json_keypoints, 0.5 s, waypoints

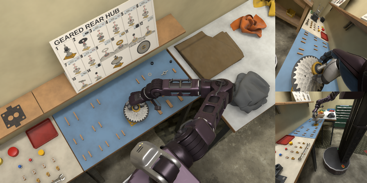R 391 -207 935, 0 0 -100, 59 81 0, 36, tips 12 15 105, 20 63 105, 5 63 105, -8 34 48, -18 34 43. Base. Camera 14 114 2256, 30 -26 -92, -67 -74 -1
{"arm": {"points": [390.9, -207.8, 1055.2, 374.4, -230.1, 935.1, 407.5, -184.9, 935.2], "thumb": [12.2, 14.7, 104.6], "index": [20.2, 63.4, 105.4], "middle": [4.8, 63.4, 105.4], "ring": [-8.2, 34.4, 47.9], "little": [-18.1, 34.1, 43.4]}, "base": [0.0, 0.0, 0.000]}

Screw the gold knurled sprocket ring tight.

{"arm": {"points": [390.6, -208.1, 1055.3, 370.4, -235.4, 935.2, 410.9, -180.3, 935.4], "thumb": [12.4, 8.8, 104.7], "index": [20.1, 68.9, 105.5], "middle": [4.8, 69.3, 105.5], "ring": [-8.1, 34.2, 52.0], "little": [-18.1, 34.1, 44.4]}}
